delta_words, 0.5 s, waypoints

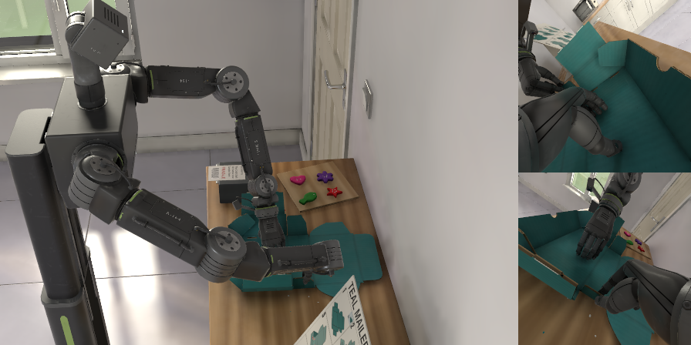R 96 1344 1308, -17 99 0, -3 0 100, 0, tips 13 32 104, 14 43 105, 5 37 55, -8 34 50, -18 33 45. L -3 1383 1432, 0 100 -1, -23 1 97, 55, tips 12 -5 104, 19 -72 105, 3 -74 105, -10 -75 102, -23 -76 91. Base. Camera 1397, -1 60 80, 100 2 0

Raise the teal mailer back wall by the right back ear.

R left 2 up 1 away 1 tipright 1t502519491i504479489m500501497r500501497l500502497 L down 14 away 2 tipaway 0 open 3t500498500i499499501m499492503r500500500l500500500 B500500500
